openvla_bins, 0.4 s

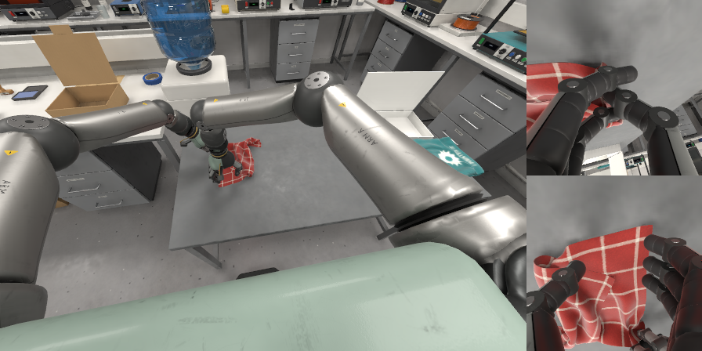R -149 -3 727, 0 52 86, -99 14 -9, 59, tips 0 -39 145, 23 37 147, 0 37 147, -23 37 147. L -222 -140 827, 37 22 90, -22 -93 31, 0, tips 0 -3 141, 23 12 140, 0 -15 148, -23 7 141. Base. Head -10 55. Camera 1427, 0 -57 -82

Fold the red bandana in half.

128 133 141 124 129 128 121 128 128 128 128 128 128 128 128 128 128 128 128 128 128 128 128 128 128 0 128 128 128 128 128 128 128 128 128 128 128 128 128 128 128 128 128
